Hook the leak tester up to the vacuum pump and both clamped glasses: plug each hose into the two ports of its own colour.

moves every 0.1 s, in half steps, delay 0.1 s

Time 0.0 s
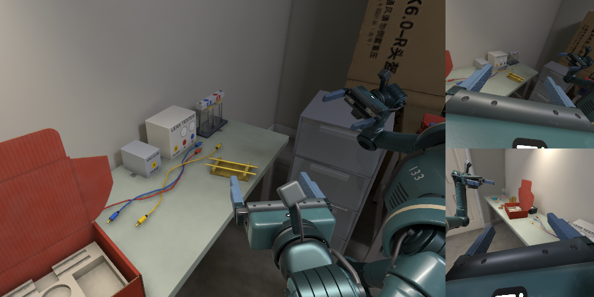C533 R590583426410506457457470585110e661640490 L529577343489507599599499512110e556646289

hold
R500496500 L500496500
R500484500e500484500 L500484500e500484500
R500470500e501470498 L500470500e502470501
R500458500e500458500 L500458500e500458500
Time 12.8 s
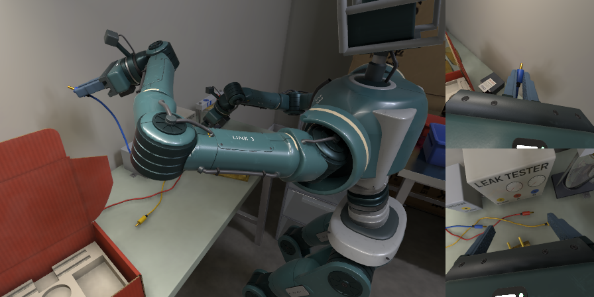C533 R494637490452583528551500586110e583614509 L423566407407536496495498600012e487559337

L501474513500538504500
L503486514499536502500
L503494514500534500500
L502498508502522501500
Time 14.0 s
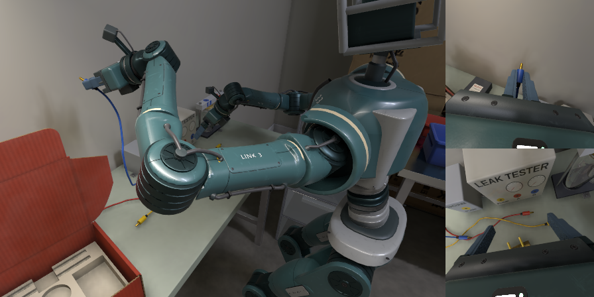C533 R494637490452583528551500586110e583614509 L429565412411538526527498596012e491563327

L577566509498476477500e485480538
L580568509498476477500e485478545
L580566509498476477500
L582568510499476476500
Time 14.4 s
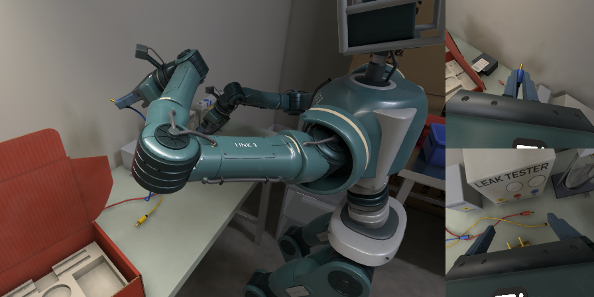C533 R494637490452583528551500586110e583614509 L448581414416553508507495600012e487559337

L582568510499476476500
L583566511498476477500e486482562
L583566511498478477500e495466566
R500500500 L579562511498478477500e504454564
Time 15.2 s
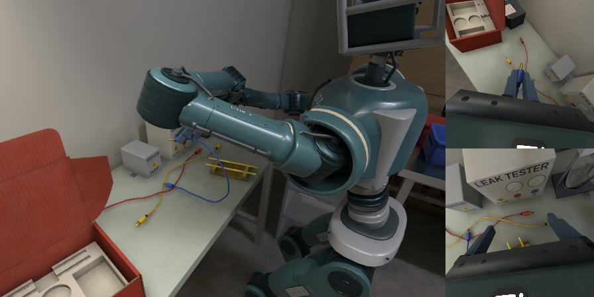C533 R494637490452583528551500586110e583614509 L479606419436575484475500597012e486548361

hold
hold
hold
hold
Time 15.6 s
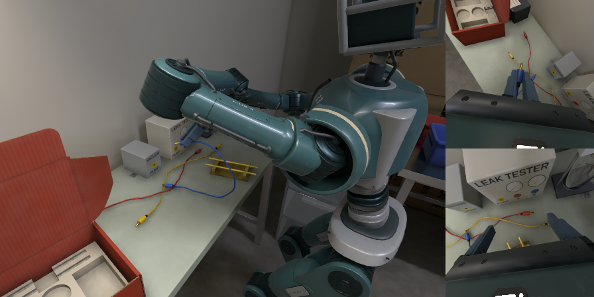C533 R494637490452583528551500586110e583614509 L482608419438576483473500596012e487546363

hold
hold
hold
hold
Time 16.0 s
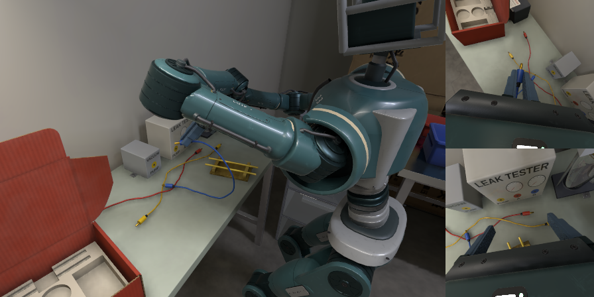C533 R494637490452583528551500586110e583614509 L482608419438576483473500596012e487546363

hold
L516498501500500496500
L538496501502500489500
L563494502504502483500
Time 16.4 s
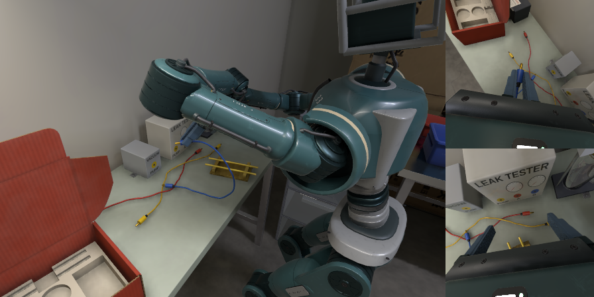C533 R494637490452583528551500586110e583614509 L483607419439577483473500596012e487546363

L583492504505502477500
L598492504506504473500
L605490503507504471500
L600490503506502473500e510482518
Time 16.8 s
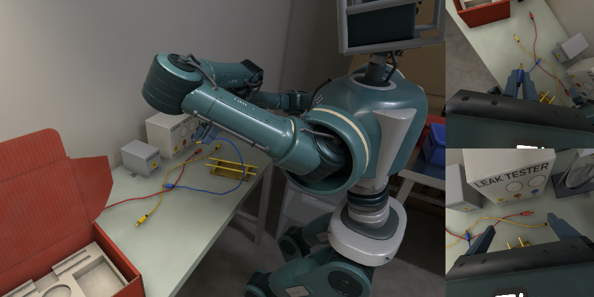C533 R494637490452583528551500586110e583614509 L503606420454588488476500597012e488543366

L593492503505502474500e510482521
L573494502504502479500
L548496503503502485500
L525498502501500491500
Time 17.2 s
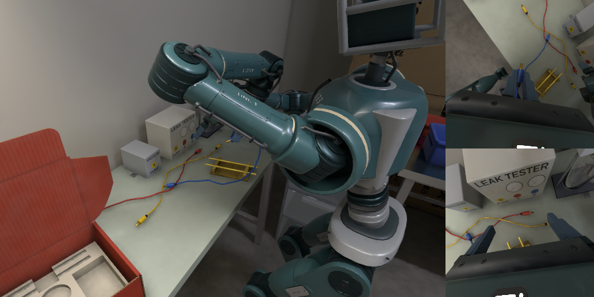C533 R494637490452583528551500586110e583614509 L520604421467594492477500597012e489541369

hold
hold
L500500500
hold
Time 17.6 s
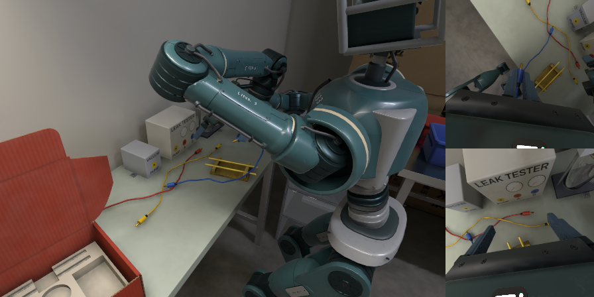C533 R494637490452583528551500586110e583614509 L523604421471595493477501597012e490541370

hold
hold
hold
hold
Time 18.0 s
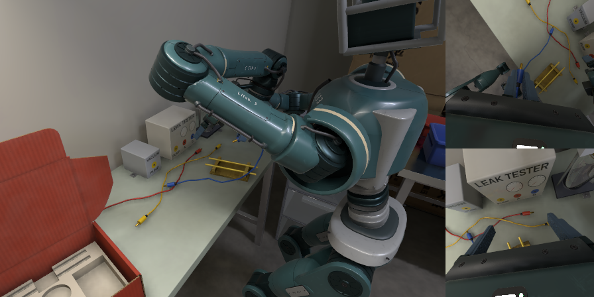C533 R494637490452583528551500586110e583614509 L523604421471595493477501597012e490541370

hold
L505486503500502500500
L510470507
L515452510500504500500
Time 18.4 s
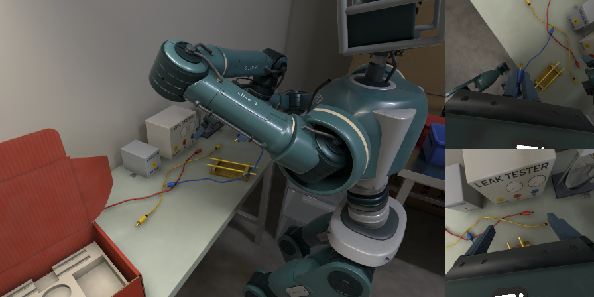C533 R494637490452583528551500586110e583614509 L523603422471595493477501597012e490540370

L518438512
L521430516500504500500e528460501
L521432516500504500500e538448496
L517446511500504500500e532458495
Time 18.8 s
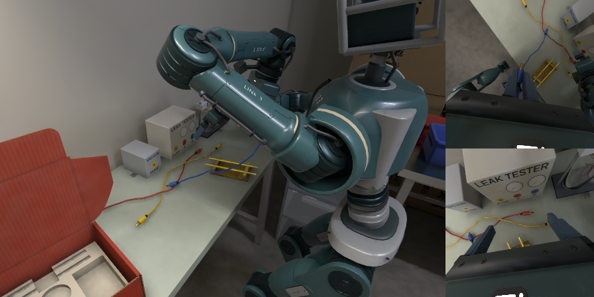C533 R494637490452583528551500586110e583614509 L527590424471595494480500598012e494534371

L512464508
L505482503
hold
hold
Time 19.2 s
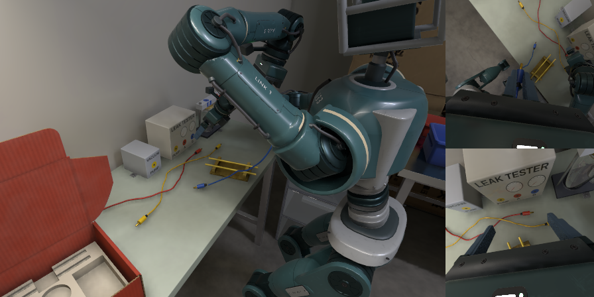C533 R494637490452583528551500586110e583614509 L530581426471595494482500598012e499528371

hold
hold
hold
hold
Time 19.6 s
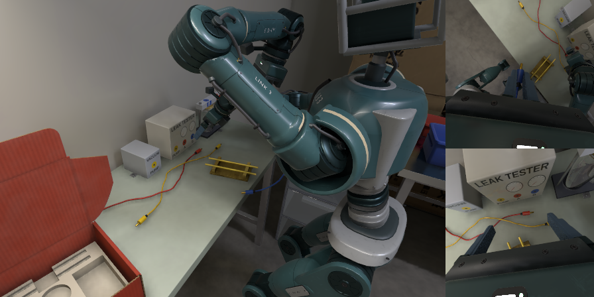C533 R494637490452583528551500586110e583614509 L530581426471595494482500598012e499527371

hold
hold
hold
L484504506498498506500
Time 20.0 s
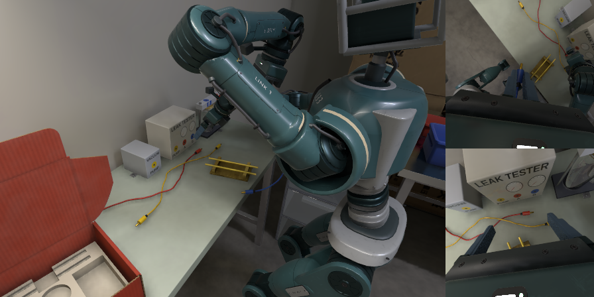C533 R494637490452583528551500586110e583614509 L530581426471595494482500598012e499528371

L466508509497494512500e509490501
L449516510496490517500e516484498
L438522508496488521500e509490504
L436530499496482521500
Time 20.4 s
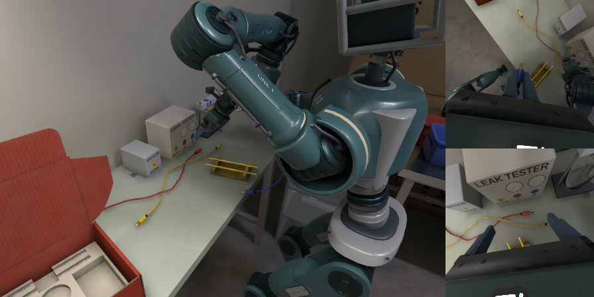C533 R494637490452583528551500586110e583614509 L523583427464593491478501597012e501526371

L444540488496478517500e500500500
L456548472498476511500e503494488
L472548463500476504500e498500482
L483542463500480500500
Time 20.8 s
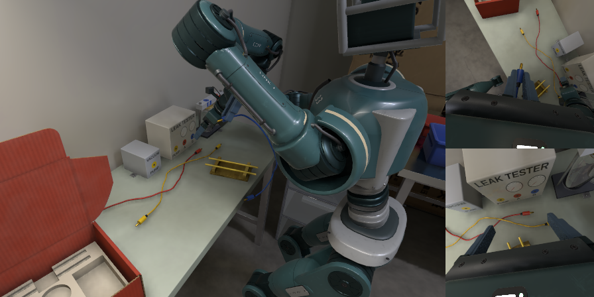C533 R494637490452583528551500586110e583614509 L511592425455587482463500593012e501525371

L491532470501484498500
L496518483
hold
hold
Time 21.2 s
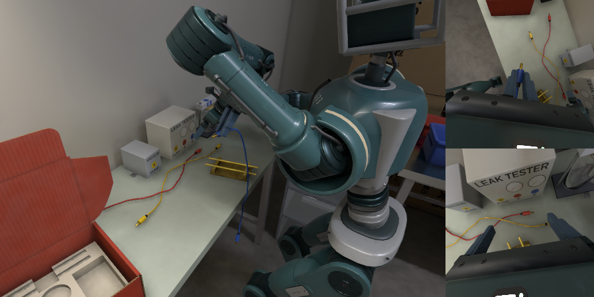C533 R494637490452583528551500586110e583614509 L508599418457588477452500588012e499528368

hold
hold
hold
hold
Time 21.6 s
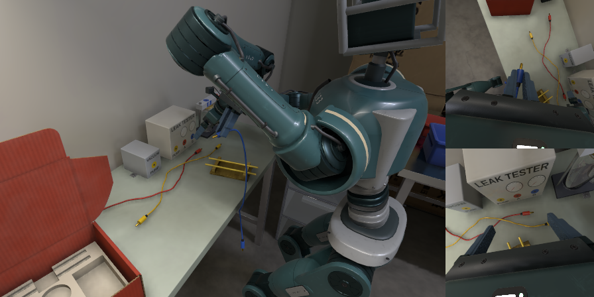C533 R494637490452583528551500586110e583614509 L508599418457588477452500588012e499528368

hold
hold
hold
hold
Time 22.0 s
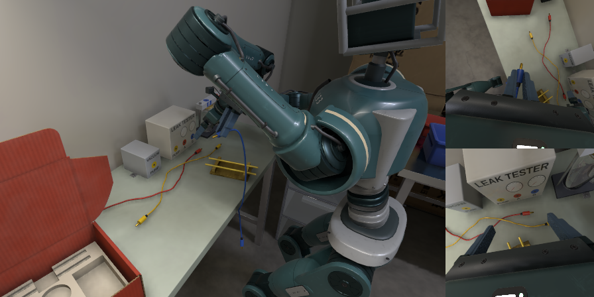C533 R494637490452583528551500586110e583614509 L508599418457588477452500588012e499528368

hold
hold
hold
hold
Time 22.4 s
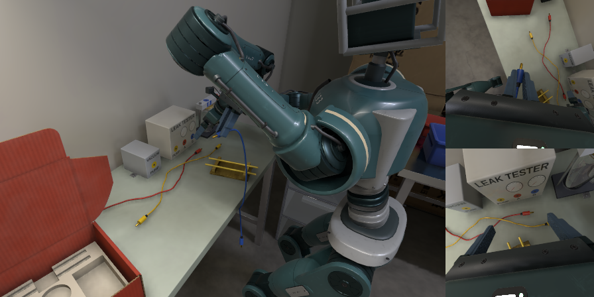C533 R494637490452583528551500586110e583614509 L508599418457588477452500588012e499528368

hold
hold
hold
hold
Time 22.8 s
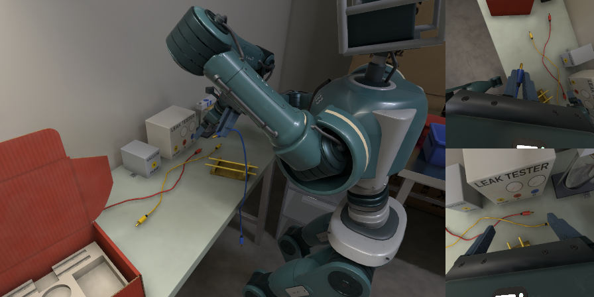C533 R494637490452583528551500586110e583614509 L508599418457588477452500588012e499528368

hold
hold
hold
hold
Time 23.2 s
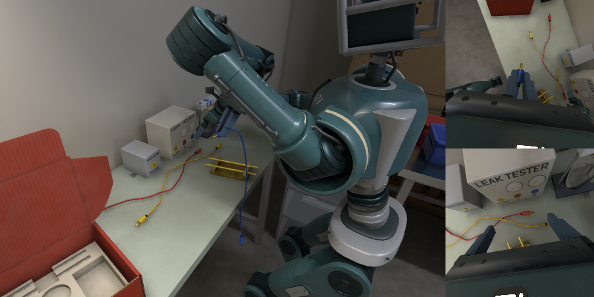C533 R494637490452583528551500586110e583614509 L508599418457588477452500588012e499528368

hold
hold
L497482501498502503500
L492460502496506509500
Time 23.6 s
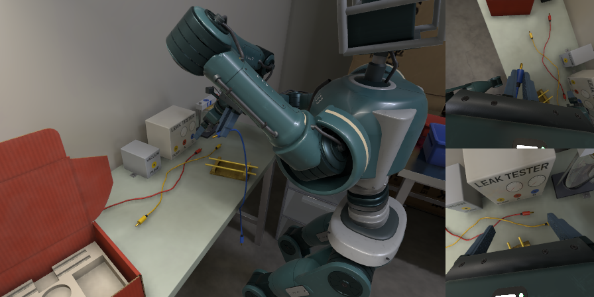C533 R494637490452583528551500586110e583614509 L508599418457587477452500588012e499527368

L487434506494510517500
L484414511491514525500e554448494
L480404513490518530500e562444492
L476400515490518530500e550460492
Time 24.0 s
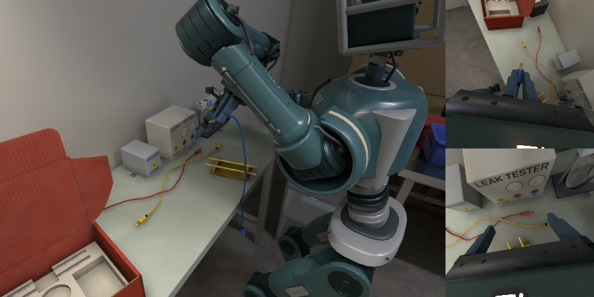C533 R494637490452583528551500586110e583614509 L505583420443579477460498592012e509518366

L470408521490518530500e532476495
L465412525492520531500e527482496
L463418528493522529500e519484496
L459424533493522529500e515488495
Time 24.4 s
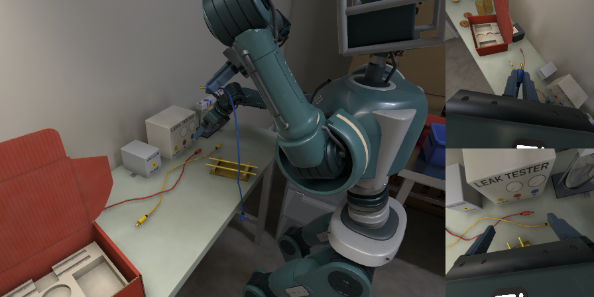C533 R494637490452583528551500586110e583614509 L499565424426565481473498596012e514515366

L454432537496522528500
L451438542496522528500
L450448544497524527500
L448456547498524525500
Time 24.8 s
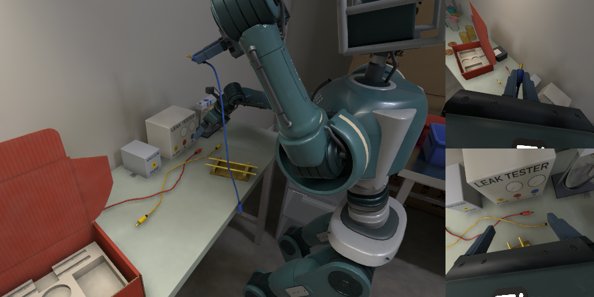C533 R494637490452583528551500586110e583614509 L490549431412547491489498599012e516513365

L446464546499522523500
L449470546500522522500
L460478536501518517500
L471486526500512512500
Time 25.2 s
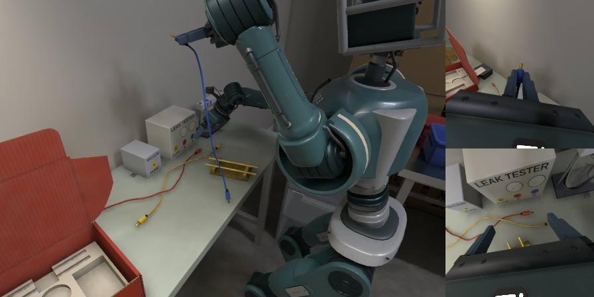C533 R494637490452583528551500586110e583614509 L478541441405531506506499600012e514515366

L486492515500506507500
hold
hold
hold
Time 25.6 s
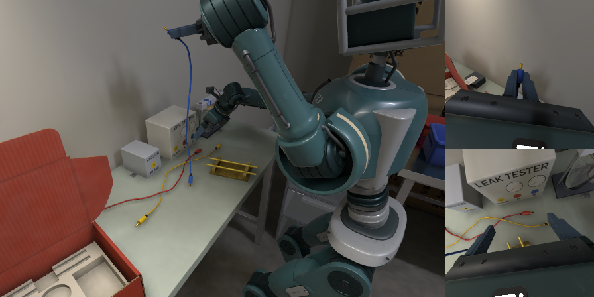C533 R494637490452583528551500586110e583614509 L474539445404525511512500599012e512515366

hold
hold
hold
hold
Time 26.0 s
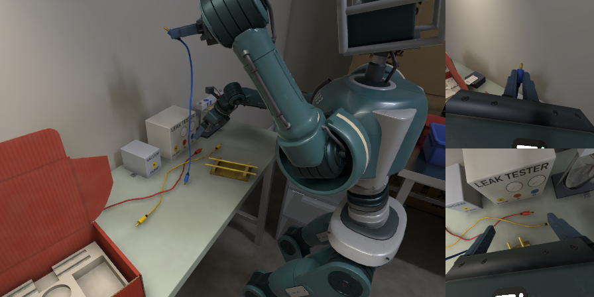C533 R494637490452583528551500586110e583614509 L474539445404525511512500599012e512515366

hold
hold
L498510489499498494500
L496522476499492490500
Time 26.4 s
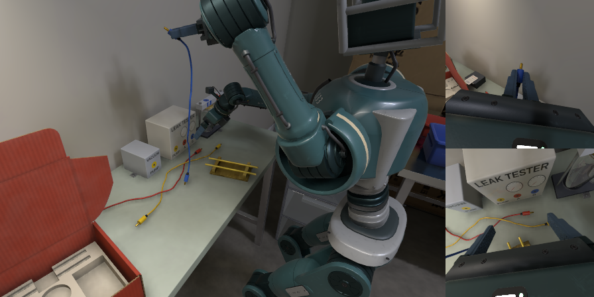C533 R494637490452583528551500586110e583614509 L474539444404525511511500599012e512516365

L496538462501486484500
L497550450500482478500
L503558444500482474500
L508564443501480472500
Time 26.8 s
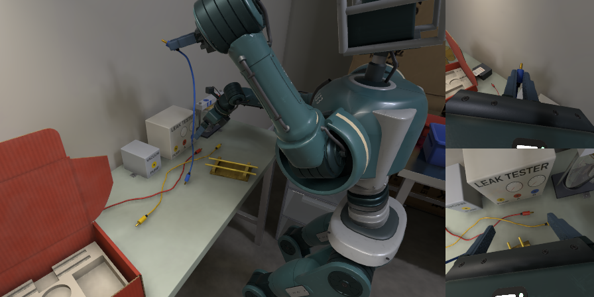C533 R494637490452583528551500586110e583614509 L474546437407536503503499600012e510517363

L516568449502480471500
L525568454501482469500
L533570460501482469500
L539570466502484471500e488512492
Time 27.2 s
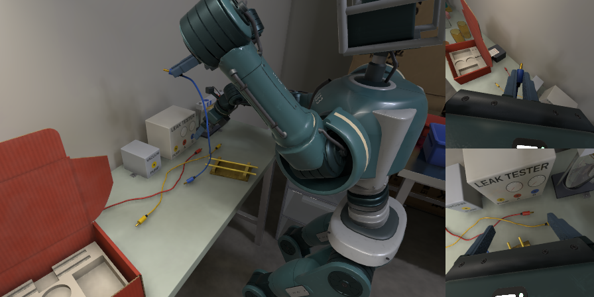C533 R494637490452583528551500586110e583614509 L478563425419558490487498599012e504522358

L546566473504486472500
L552564479503488473500
L555562485505490474500
L556560491504490476500
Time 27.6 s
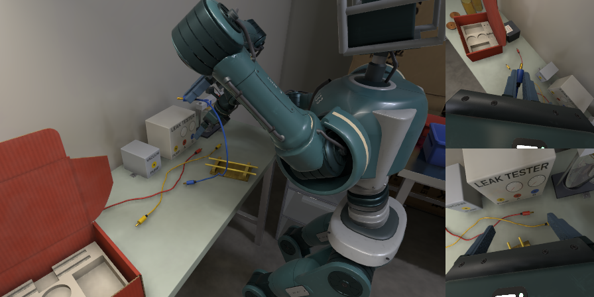C533 R494637490452583528551500586110e583614509 L487576420432572485478499597012e502524358

L558556495505492477500
L558552499504494479500
L548542500504496483500
L535530501503496488500
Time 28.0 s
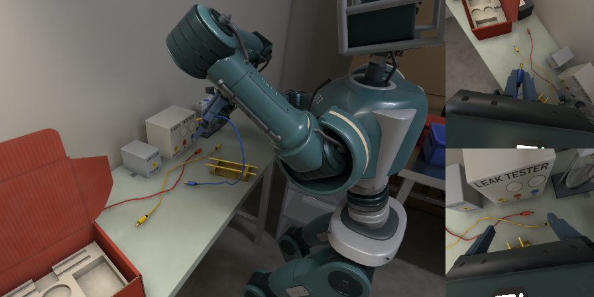C533 R494637490452583528551500586110e583614509 L501590419447583484471500596012e500527362

L519518500503498492500
hold
L500500500
hold
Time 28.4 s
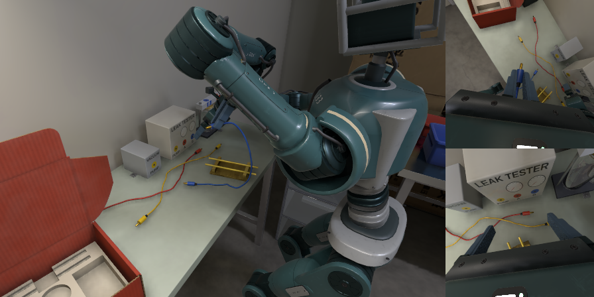C533 R494637490452583528551500586110e583614509 L504593419451586485470500595012e499527362

hold
R500506486502496501460
R500512467501490503460
R501520446501484503460
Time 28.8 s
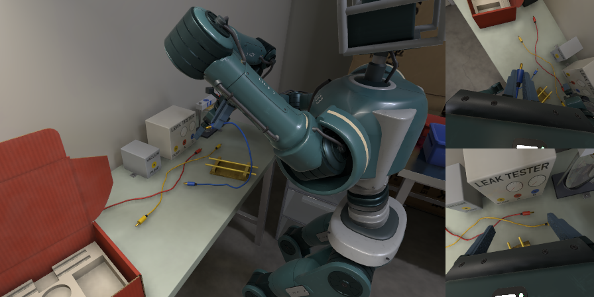C533 R494638487451583528549500587104e583615508 L504593419451586485470500596012e499527362

R502526430502480504460
R504532417501476506460
R504534410500474507460
R503536407501474506460
